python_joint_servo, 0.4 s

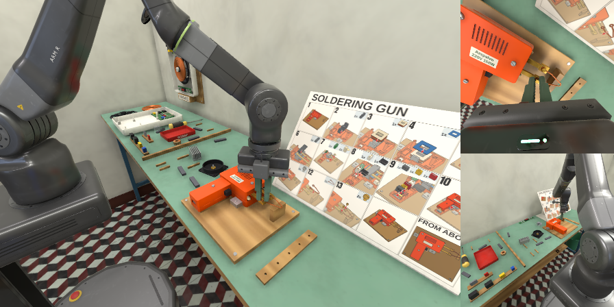R joints 36 54 76 0 50 -71, 480 -380 66, 0 0 -100, 57 -82 0, 8. Torso joints 487. Base. Camera 179 -667 402, 52 72 -47, 79 -61 -5
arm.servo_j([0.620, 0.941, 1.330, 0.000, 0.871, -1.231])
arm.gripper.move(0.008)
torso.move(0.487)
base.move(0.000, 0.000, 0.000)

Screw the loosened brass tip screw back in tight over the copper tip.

arm.servo_j([0.619, 0.943, 1.330, -0.008, 0.867, -0.332])
arm.gripper.move(0.000)
